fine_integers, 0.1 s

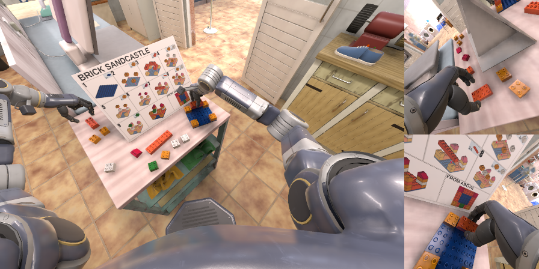R 604 -66 897, 0 0 -100, 97 23 0, 25, tips 15 27 124, 22 67 125, 6 67 125, -10 43 56, -22 42 51. L 589 450 912, 0 0 -100, -65 76 0, 48, tips 15 -15 124, 24 -78 125, 6 -78 125, -10 -40 66, -21 -39 60. Base. Camera 103 -10 1389, 53 -9 -84, -17 -99 0
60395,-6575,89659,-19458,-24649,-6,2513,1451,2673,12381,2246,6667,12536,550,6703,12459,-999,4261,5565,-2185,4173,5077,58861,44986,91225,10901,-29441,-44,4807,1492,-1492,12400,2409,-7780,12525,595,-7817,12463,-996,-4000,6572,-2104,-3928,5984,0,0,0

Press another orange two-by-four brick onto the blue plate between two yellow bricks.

60326,-6278,89519,-19509,-24606,-3,1016,1897,6563,10587,2114,4505,11737,520,4835,11653,-1011,4284,5543,-2126,4133,5116,58859,44989,91236,10901,-29442,-46,4825,1477,-1479,12399,2407,-7798,12526,592,-7829,12464,-999,-3999,6572,-2155,-3931,5910,7,-5,-1
